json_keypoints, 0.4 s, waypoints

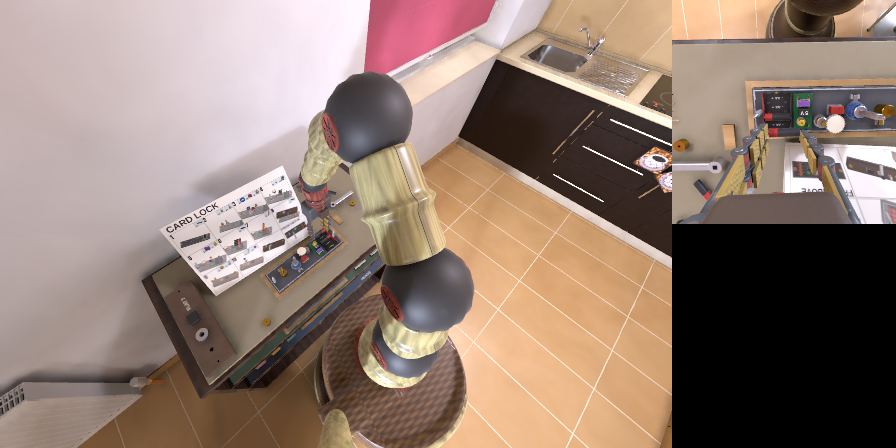R 502 -29 90, 0 1 -100, -24 97 1, 49. Base. Camera 37 157 905, 47 -26 -84, -49 -87 0
{"arm": {"points": [502.6, -30.1, 210.3, 510.9, -63.0, 90.0, 494.0, 4.2, 90.5]}, "base": [0.0, 0.0, 0.000]}

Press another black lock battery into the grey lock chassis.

{"arm": {"points": [506.0, -40.1, 189.3, 513.1, -71.7, 69.4, 499.0, -9.2, 69.3]}, "base": [-0.1, 0.0, 0.000]}
